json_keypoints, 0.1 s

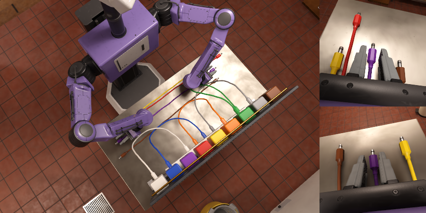R 376 -315 23, -3 -82 -57, -100 4 0, 26. L 399 335 23, 3 82 -57, 100 -4 0, 26. Base. Camera 594 -211 1345, -17 13 -98, 64 77 -1
{"right": {"points": [380.0, -216.7, 91.9, 399.2, -315.8, 23.0, 352.9, -314.0, 23.1]}, "left": {"points": [395.5, 236.7, 91.8, 422.2, 334.3, 23.2, 375.9, 336.0, 23.3]}, "base": [0.0, 0.0, 0.000]}

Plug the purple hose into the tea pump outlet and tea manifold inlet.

{"right": {"points": [380.1, -216.8, 88.0, 399.3, -315.7, 18.9, 353.0, -314.0, 19.1]}, "left": {"points": [395.5, 236.8, 87.8, 422.3, 334.2, 19.0, 376.0, 336.1, 19.2]}, "base": [-0.1, 0.0, 0.000]}
